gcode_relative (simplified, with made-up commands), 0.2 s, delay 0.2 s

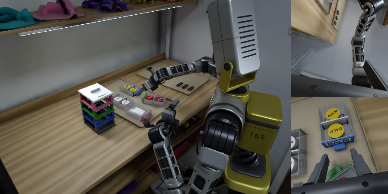R 557 -292 58, 65 -17 -74, -25 -97 0, 48. L 265 -27 146, 0 -99 -17, 0 -17 99, 110. Base. Camera 46 761 738, 36 -77 -53, -90 -43 1

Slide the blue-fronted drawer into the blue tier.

T1 G91 G1 X10.8 Y-2.8 Z-11.7 A-0.5 B0.0 C0.5 S47.8
